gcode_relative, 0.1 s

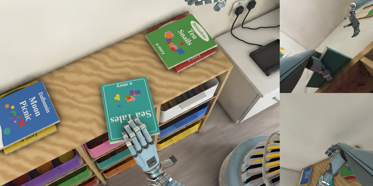R 552 -189 1083, 56 80 -20, 69 -59 -42, 108, tips 16 23 126, 25 155 127, 7 155 127, -11 156 122, -28 156 103. L 676 117 767, 77 -63 -5, -4 3 -100, 42, tips 16 -60 127, 25 -119 127, 6 -118 127, -11 -119 122, -27 -121 106. Camera 537 438 1685, 15 -43 -89, -96 -28 -2

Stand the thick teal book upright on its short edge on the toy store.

T2 G91 G1 X0.0 Y0.0 Z0.0 A0.0 B0.0 C0.0 S38.1
T2 M100 (index) 0.0 -1.3 0.0
